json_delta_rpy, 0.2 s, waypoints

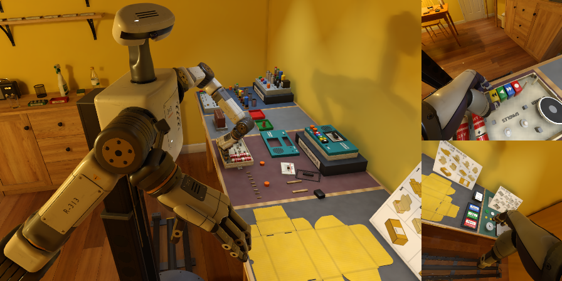R 326 -502 491, 0 0 -100, 100 0 0, 96, tips 15 -12 123, 21 106 124, 4 106 125, -13 107 122, -28 104 102. L 223 555 52, -2 48 -88, 96 24 11, 14, tips 15 -27 124, 15 -67 125, 7 -45 63, -10 -43 56, -22 -41 51. Base. Camera 408 -871 891, -16 86 -48, 99 16 -5

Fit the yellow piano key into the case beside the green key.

{"right": {"position": {"x": -0.1, "y": -0.2, "z": -0.1}}, "left": {"position": {"x": 0.7, "y": -0.8, "z": -6.0}, "rotation": {"roll": -0.1, "pitch": -0.1, "yaw": 0.0}, "grip": 0.00, "thumb": {"thumb_x": 1.6, "thumb_y": -16.9, "thumb_z": -4.7}, "index": {"index_x": 2.8, "index_y": 16.8, "index_z": -4.6}, "middle": {"middle_x": 0.0, "middle_y": 0.0, "middle_z": -0.1}, "ring": {"ring_x": -0.1, "ring_y": -0.3, "ring_z": -0.2}, "little": {"little_x": 0.7, "little_y": 0.9, "little_z": 0.7}}, "base": {"forward": 0.1, "left": -0.1, "turn_left": 0.0}}
